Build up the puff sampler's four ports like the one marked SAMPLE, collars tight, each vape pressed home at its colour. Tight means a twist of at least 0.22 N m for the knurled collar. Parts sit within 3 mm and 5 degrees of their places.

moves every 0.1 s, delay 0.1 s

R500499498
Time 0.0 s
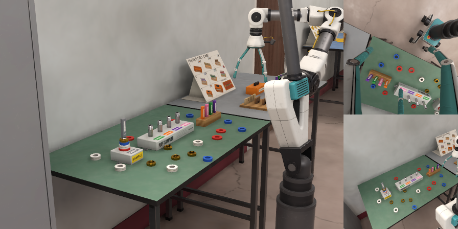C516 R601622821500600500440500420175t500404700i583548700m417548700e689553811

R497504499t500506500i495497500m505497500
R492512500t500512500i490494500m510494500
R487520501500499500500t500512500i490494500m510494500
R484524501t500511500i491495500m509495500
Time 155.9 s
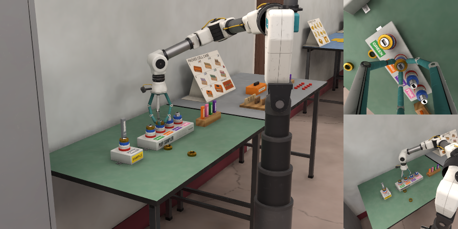C516 R483671799500600499508501600037t500476700i522513700m478513700e559565834

R501499499500559500500t500517494i478488492m519488493
R501498499500566500500t500516495
R501498499500568500500m517487494
R501498499500568500500
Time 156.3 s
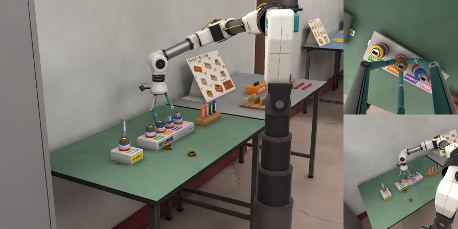C516 R483672799500600500562500579033t500478699i520511699m480513699e559566834

R501498499500568500500
R501498498500568500500e501501500
R501498498501568500500
R501498498501568500500
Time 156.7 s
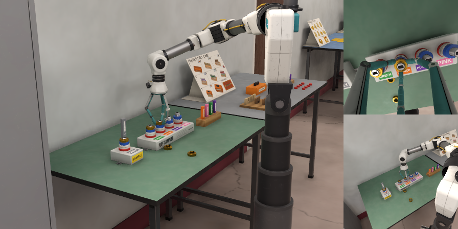C516 R483672800500600499599500511033t500478699i520511699m480513699e560568834

R501498498500568500500
R501498498500568500500
R501498498500569500500t500516495i477489492m518486493
R501498498500569500500t500518495i474488491m521484492e500501500
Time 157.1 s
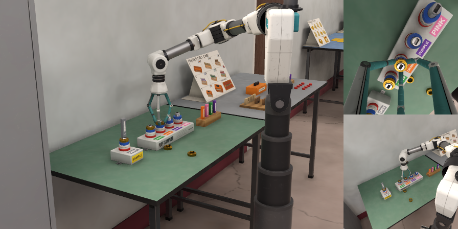C516 R483672800500600500578500437033t500478699i520511699m480513699e560568834

R501498498500568500500t500516495i477490492m518486493
R501498498500566500500t500518495i474488491m520484492
R500498498500557500500t500520493i472487489m523482490
R500498498500545500500t500521493i470487488m524481489
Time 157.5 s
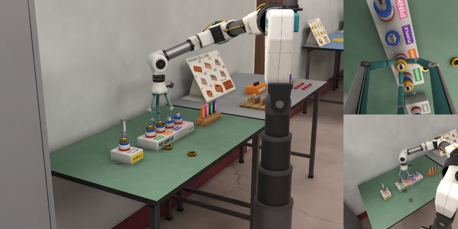C516 R484672800500600500509500400033t500478699i521510699m481513699e560569834

R501498498500528500500i468489488m521479490
Ri466493488m519478490
Ri466495489m517476491
R501498498500502500500
